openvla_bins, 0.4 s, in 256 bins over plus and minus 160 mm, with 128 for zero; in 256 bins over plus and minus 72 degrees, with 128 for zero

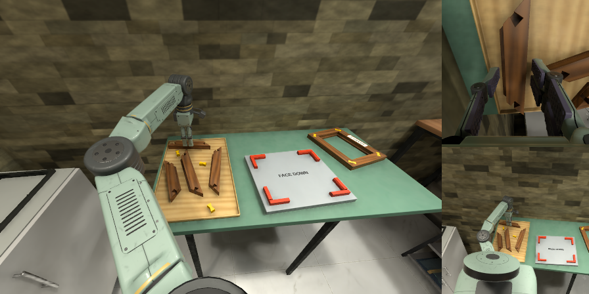R -148 -37 748, 0 78 62, -2 62 -78, 47. Base. Camera 489, 0 -78 -62

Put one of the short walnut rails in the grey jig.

128 135 134 129 128 128 53 128 128 128
